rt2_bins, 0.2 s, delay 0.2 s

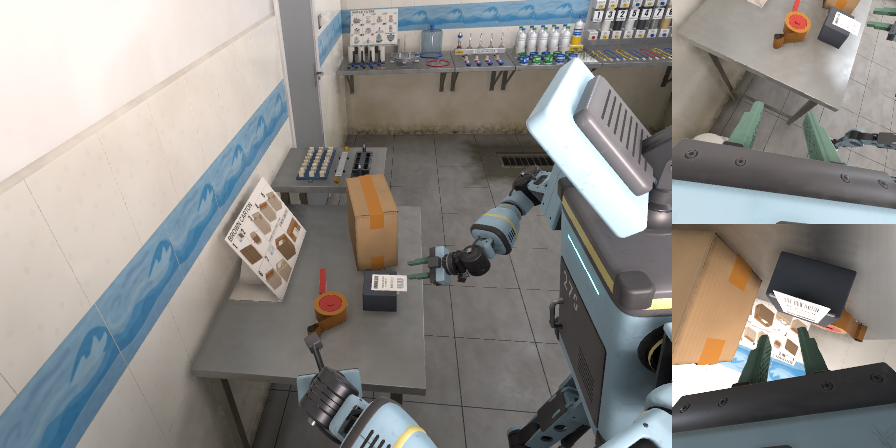R 408 -407 133, 86 -27 -44, -1 85 -53, 34. L 582 136 299, 15 -68 -72, -97 -23 1, 51. Base. Camera 445 669 1044, 15 -82 -56, -99 -13 -7

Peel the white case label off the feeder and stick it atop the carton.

0 121 134 122 78 124 135 176 128 128 128 128 128 128 138 128 128 128
